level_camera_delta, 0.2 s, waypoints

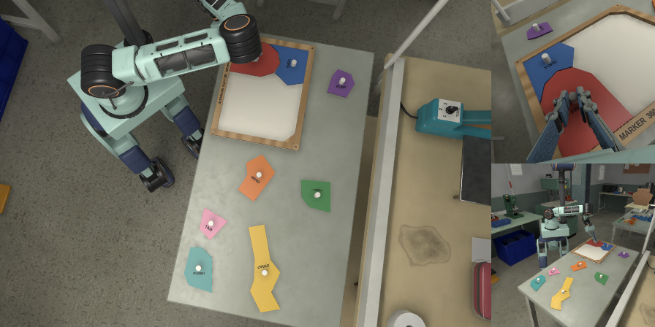R 41 1126 637, 61 70 -38, -53 0 -85, 17. Camera 1164, 1 98 20, 100 -1 0

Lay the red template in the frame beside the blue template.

R500501500500500500515
